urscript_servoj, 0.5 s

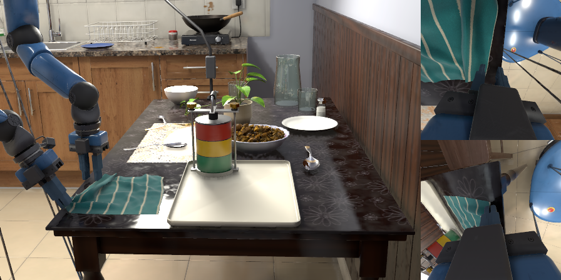R joints -43 -31 91 -34 -41 156, 268 -149 26, 52 0 -85, -85 0 -52, 2. L joints -41 -10 82 0 -73 -61, 282 41 20, 0 0 -100, -98 20 0, 26. Torso joints 834. Base. Camera 707 -1274 525, -7 95 -29, 100 6 -3
servoj([-0.7556, -0.5472, 1.5879, -0.5850, -0.7096, 2.7169]) # right
rq_move(250) # right
servoj([-0.7105, -0.1714, 1.4380, 0.0014, -1.2675, -1.0597]) # left
rq_move(184) # left
set_torso([0.834])
set_base([0.000, 0.000, 0.0000])

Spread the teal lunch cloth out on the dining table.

servoj([-0.7573, -0.5476, 1.5879, -0.5869, -0.7101, 2.7200]) # right
rq_move(255) # right
servoj([-0.6167, -0.1534, 1.4124, 0.0019, -1.2648, -1.2212]) # left
